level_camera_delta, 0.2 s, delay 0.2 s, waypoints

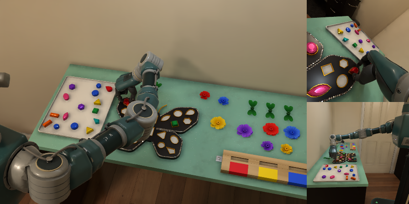R -158 1157 1009, -4 100 1, -100 -4 5, 11, tips 15 27 125, 15 62 126, 7 44 66, -10 42 59, -21 41 53. Base. Camera 1967, -3 76 65, 100 4 0

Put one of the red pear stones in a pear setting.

R501502499500500500501t500499500i500501500m500500501r500500500l500501499 B500499500
